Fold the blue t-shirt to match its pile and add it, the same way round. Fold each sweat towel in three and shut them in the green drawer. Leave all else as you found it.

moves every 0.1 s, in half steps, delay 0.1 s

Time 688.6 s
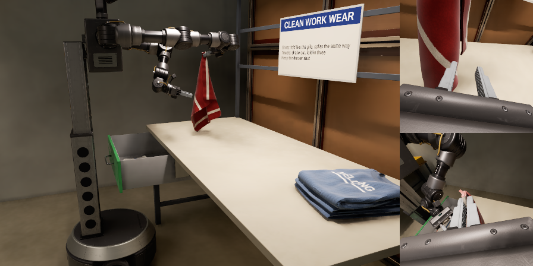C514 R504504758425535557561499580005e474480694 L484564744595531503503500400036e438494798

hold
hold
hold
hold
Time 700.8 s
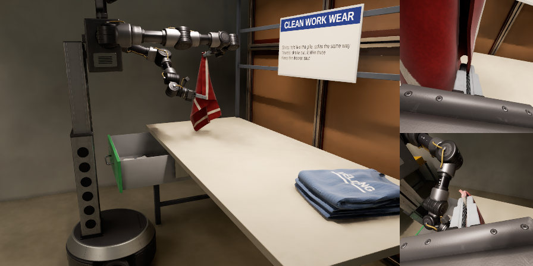C514 R504504758425535557561499580005e474480694 L506567748593527526527500404003e436506792

hold
hold
hold
hold
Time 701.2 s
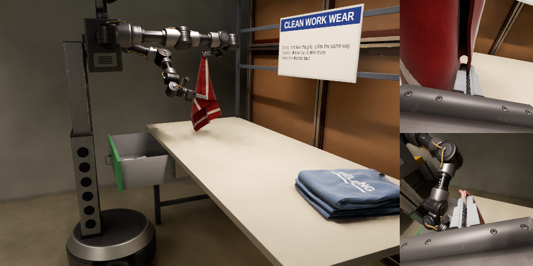C514 R504504758425535557561499580005e474480694 L506567748593527526527500404003e436506792

hold
hold
hold
hold
hold
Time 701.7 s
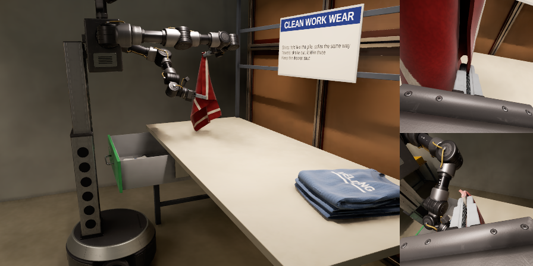C514 R504504758425535557561499580005e474480694 L506567748593527526527500404003e436506792

hold
hold
hold
hold
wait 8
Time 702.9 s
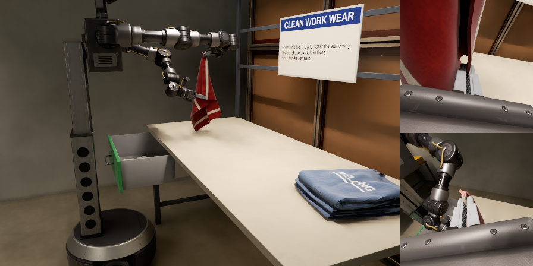C514 R504504758425535557561499580005e474480694 L506567748593527526527500404003e436506792

hold
hold
hold
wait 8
R503498503501508502500 L494496499
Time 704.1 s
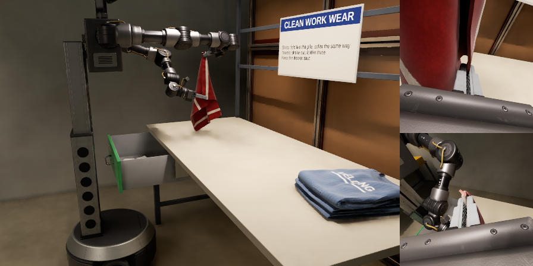C514 R504504758425535557561499580005e474480694 L506567748593527526527500404003e436506792

R503500503501518502500e534446397 L490492498503500500500
R502500496500524500500 L487492497
R501500494499530498500 L485490494
R502498496499534498500 L482490497
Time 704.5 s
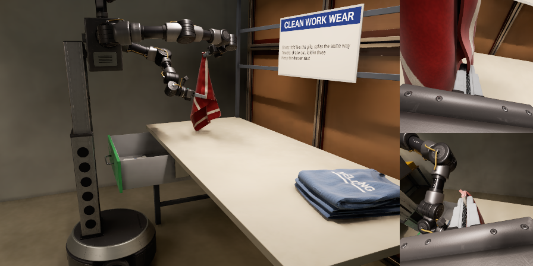C514 R504504759433534566570500571005e479472679 L504566747593527526527501404003e435506793

R502496499500536500500 L483488498501500502500
R501498502500538500500e505504405 L483490498
R503500500500538500500 L483488498503502500500
R505500496500536500500 L482488497
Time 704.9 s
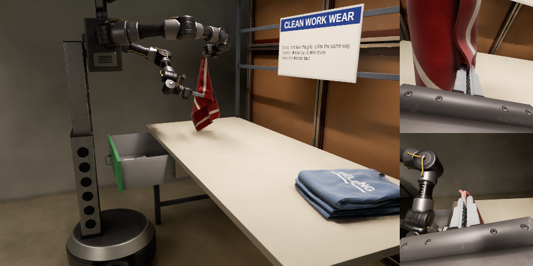C514 R504504759452534581586500551005e481469659 L500564747593527526527502404003e435507795

R505496496500536500500 L483488496
R502498496500536500500 L483490496
R502498496500536500500 L483488498503500500500
R503500497500536500500 L482490500
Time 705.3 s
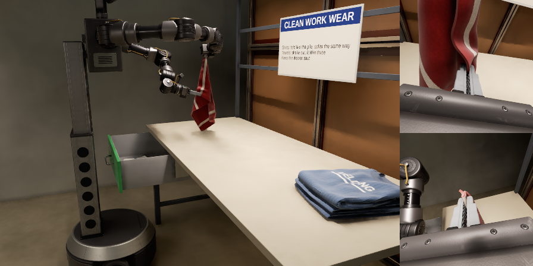C514 R505504758474534590596500528005e480472645 L497562746593527526526503403003e435507797

R503498497500536500500 L483490498
R505500496500536500500 L483490498
R505498493500534500500 L483488498503500500500
R503498495501534502500 L484490500
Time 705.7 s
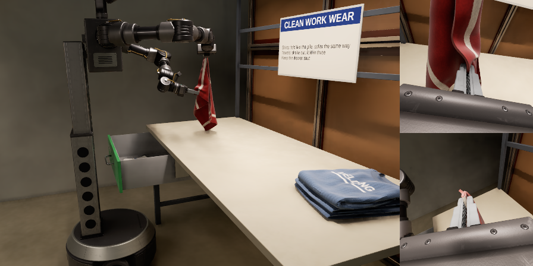C514 R506504757497534594600500503005e479475635 L493559746593527526526504403003e434508799

R503496495505534506500 L486486511510504502500e494506518
R505496496506534511500 L489484525517506504500e493502529
R506498495507532515500 L491482533521506506500
R505498496507532515500 L493482532521506506500
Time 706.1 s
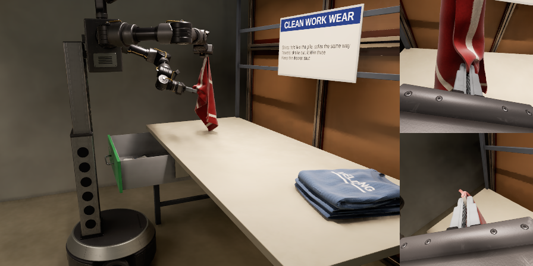C514 R507503756518532593598506479005e477477631 L491556749593527525523513403003e433509802

R503498495507532515500 L493482532519506505500
R505498493507532515500 L491482530519506505500
R504498492506532516500 L490484532521506506500
R505498493506532516500 L490484532521506506500
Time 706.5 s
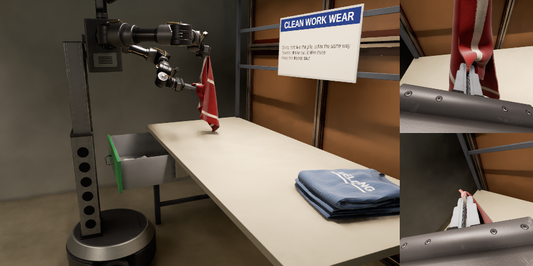C514 R508503754535531589589518458004e477479630 L489553755593527525517528406003e431508810

R505496493507532515500 L490484532521508506500
R503498495507532515500 L493482532521506506500
R502498493507532515500 L493482532521506506500
R504500492506532516500e510480525 L491484530518506506500
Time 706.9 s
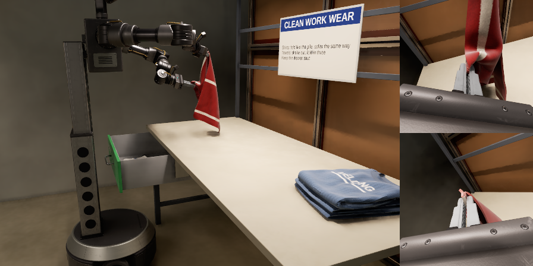C514 R509502753549531581577529443004e478479632 L487550761593528525512541409003e429507817

R504500492506532516500e508474532 L490482532518506506500
R504498492507530515500e508476532 L493482532521506506500
R506498492513526515500 L497476531521506506500
R509496492518522516500 L504468530521506506500
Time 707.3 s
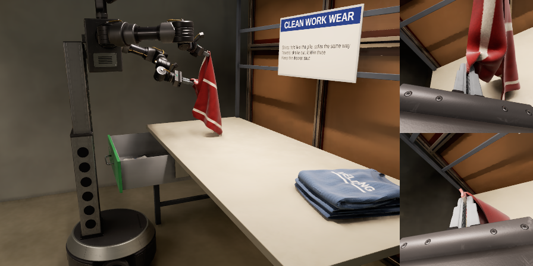C514 R510502751563533570557541429004e479475637 L486546768593529524505555417003e425506825

R511496491520520517500 L507462528521506506500
R508496491520520517500 L509464526521506506500
R508496491521520516500 L507464528524506506500
R508496494520518515500 L506464529524506506500
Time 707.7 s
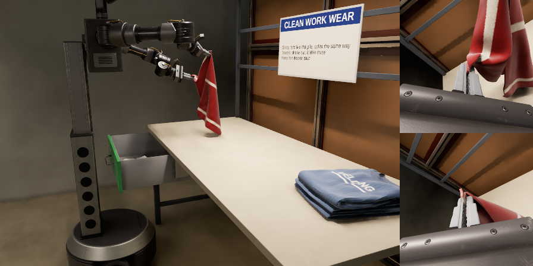C514 R512501749569532565540557429004e480476639 L487538774592530525498567426003e421507832

R508496494520518515500 L506464529521508506500
R509494492521520516500 L507464528521508506500
R508496491521520516500 L507464528521506506500
R508498491521520516500 L506462526521506506500
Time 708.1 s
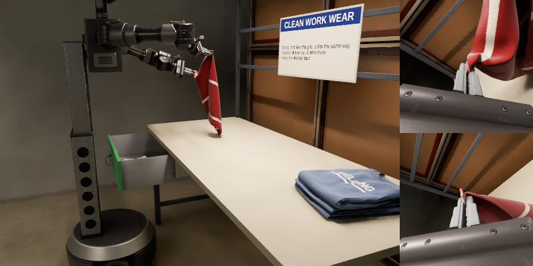C514 R514500748574531560524571434004e480477641 L489531780592531524491578438003e416510837

R508496491521520516500 L505462527521506506500
R508498491520518517500 L506464526521506506500
R509498492520518517500e502490519 L506464529524506506500
R509498492521520516500e502492524 L507460528524506506500
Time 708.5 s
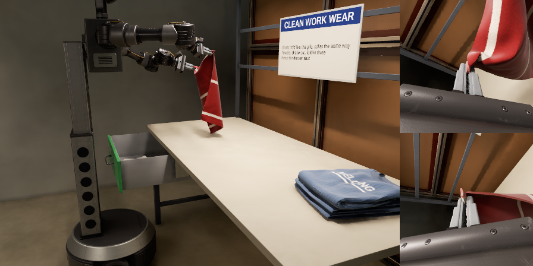C514 R515500746578532554506582443004e480478644 L490523786591532525484585450003e410517839

R509496492523520515500 L511456522522506505500
R509496492524520514500 L514452520522508505500
R508496494524520514500e503494526 L518446519524508506500
R508498494526520512500e502492524 L517446520525506505500
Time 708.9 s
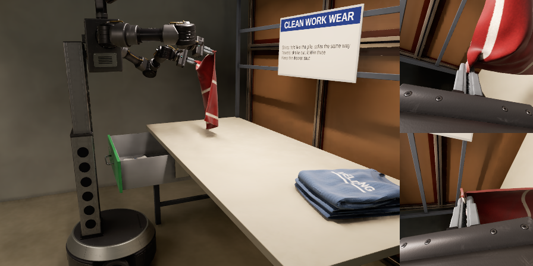C514 R517499745581532549492589456004e481477648 L492515791591532526479591464003e406526836

R511496494526520512500e502494524 L517448520525506505500
R509496495526520512500e503488529 L517448520525506505500
R509496495524522514500e501476533 L517448520524506506500
R508496494523520512500e500472531 L514452520519506505500e524510451
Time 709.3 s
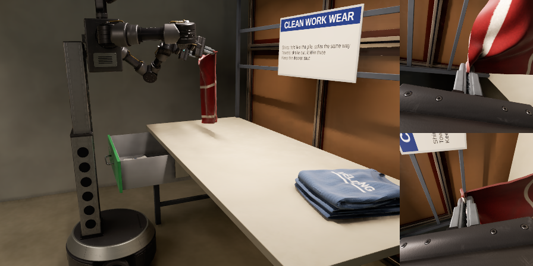C514 R519499743585531542477595478004e481475653 L497504796591532527472594483003e408534825

R505498496514512507500e500482518 L507470512513504503500e516508469
L501490504506500501500
hold
hold
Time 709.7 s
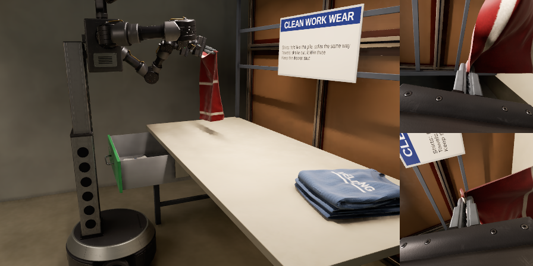C514 R520498743587531539472595487004e481472658 L498499798591532527469595491003e411536818

hold
hold
hold
hold
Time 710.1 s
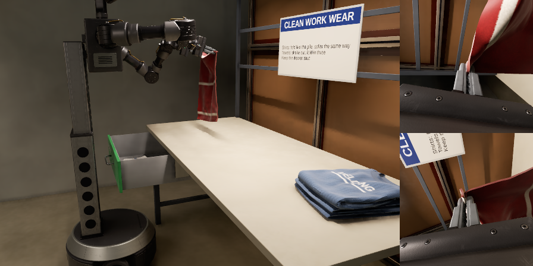C514 R520498743587531539472595487004e481472658 L498499798591532528470595491003e411535819

hold
hold
hold
hold
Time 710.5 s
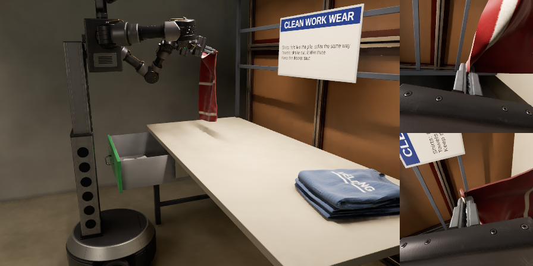C514 R520498743587531539472595487004e481472658 L498499798591531528470595491003e411535819

hold
hold
hold
hold
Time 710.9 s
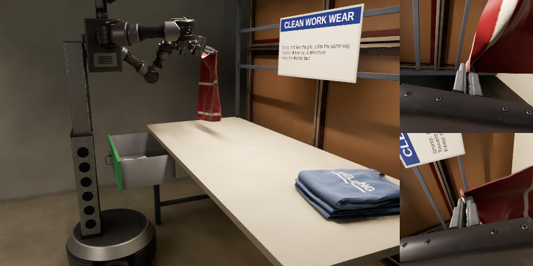C514 R520498743587531539472595487004e481472658 L498499798591531528470595491003e411535819

hold
hold
hold
hold
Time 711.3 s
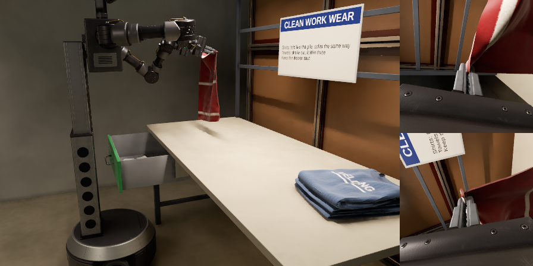C514 R520498743587531539472595487004e481472658 L498499798591532528470595491003e411535819

hold
hold
hold
hold
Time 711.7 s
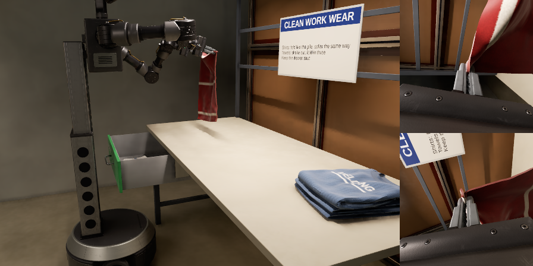C514 R520498743587531539472595487004e481472658 L498499798591532528470595491003e411535819

hold
hold
hold
hold
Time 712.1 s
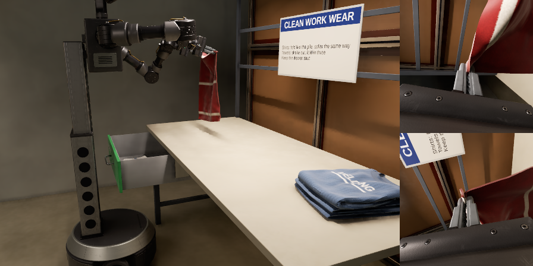C514 R520498743587531539472595487004e481472658 L498499798591532528470595491003e411535819

hold
hold
hold
hold
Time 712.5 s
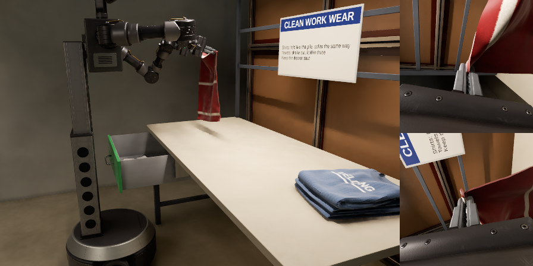C514 R520498743587531539472595487004e481472658 L498499798591532528470595491003e411535819

hold
hold
hold
hold
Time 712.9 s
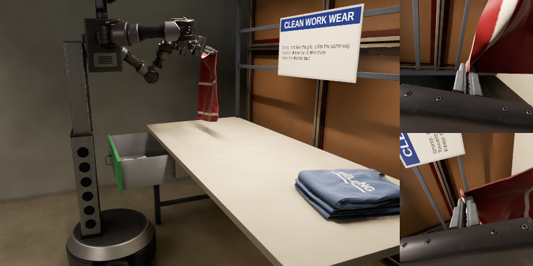C514 R520498743587531539472595487004e481472658 L498499798591532528470595491003e411535819

hold
hold
hold
hold
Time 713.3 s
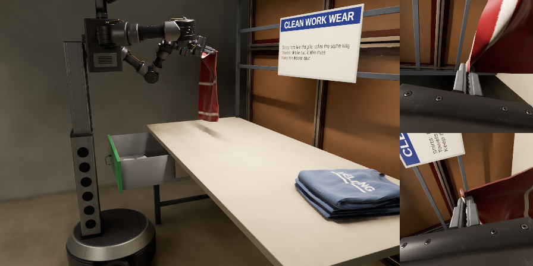C514 R520498743587531539472595487004e481472658 L498499798591532528470595491003e411535819

hold
R502504499501500502500e501496494 L500502503
R505508496e501492489 L501504507
R505508493e497490484 L502506509
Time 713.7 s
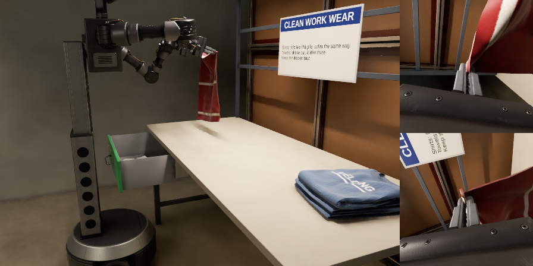C514 R520499743587531539472595487004e481471658 L498499798591531528470595491003e411535819

R505506493e499490486 L502508509
R506506495501500502500e500496487 L501506507
R505508496 L501506507
R503506497
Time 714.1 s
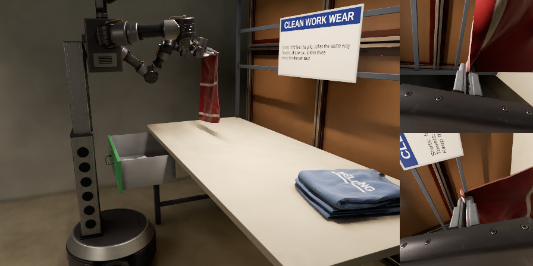C514 R522501741586532539471595487004e481470655 L498500800591531528470595491003e410535821

hold
hold
R499498498
hold
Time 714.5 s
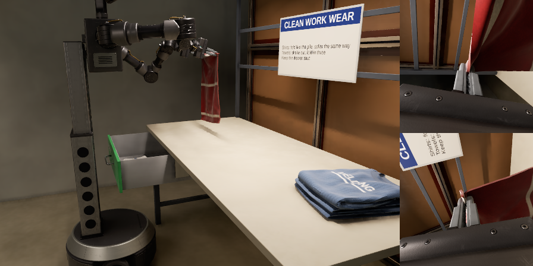C514 R522501741586532539471595487004e481470654 L499501800591532528470595491003e409534822

hold
hold
hold
hold
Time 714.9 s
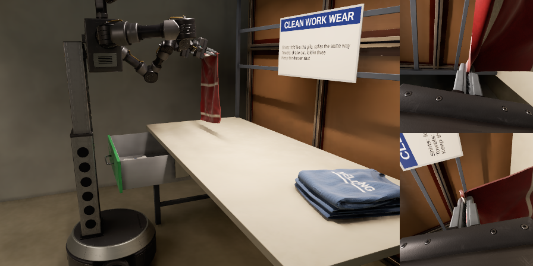C514 R522501741586532539471595487004e481470654 L499501800591532528470595491003e409535822

hold
hold
hold
hold
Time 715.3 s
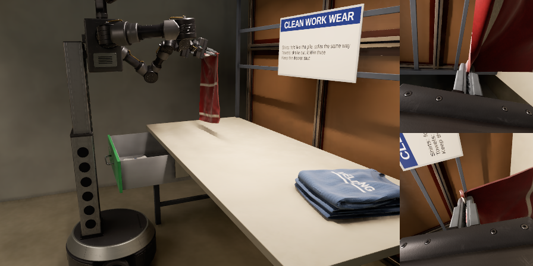C514 R522501741586532539471595487004e481470654 L499501800591532528470595491003e409535822

hold
hold
hold
hold
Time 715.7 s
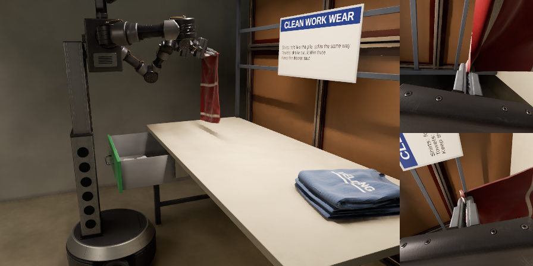C514 R522501741586532539471595487004e481470654 L499501800591532528470595491003e409535822

hold
hold
R504516502 L503506503
R508532504 L505512503498500501500
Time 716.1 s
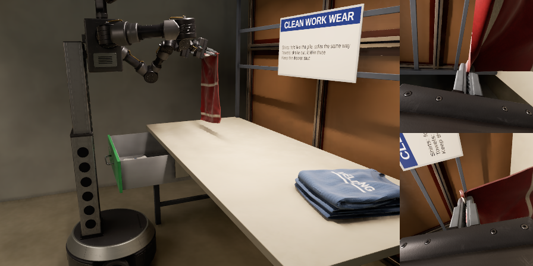C514 R522501741586532539471595487004e481470654 L499501800591532527470595491003e409535822

R511540504500500503500 L509514505
R511540501 L508516504498500504500
R511538501500500503500 L507514505
R508538501 L507516502500500503500
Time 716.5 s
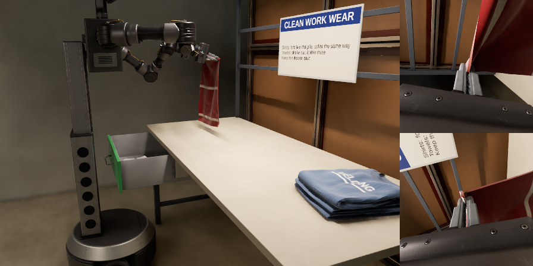C514 R524510742586533539469594487004e481475652 L500504802590534527468594490003e408534825

R507536502498500504500 L508520504500500503500
R508534504497500505500e500502503 L507528505497500505500
R508532504498500507500e501502504 L507532505498500507500e495510497
R505532503498500507500 L505534503498500507500e494514492
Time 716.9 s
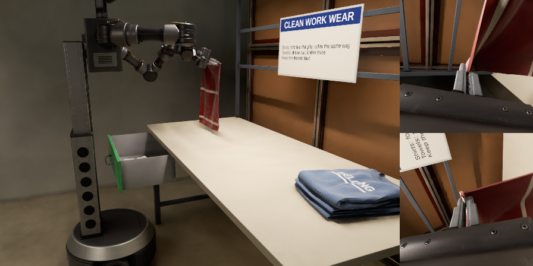C514 R526517743585536538467593485004e481477651 L502509802589536527465593489003e408533827

R495530497498500507500 L492530496498500507500e492528478
R481522490498500507500 L478522489498500507500
R471520487498500507500 L469520487498500507500
R470520486496500508500 L466520487499500506500
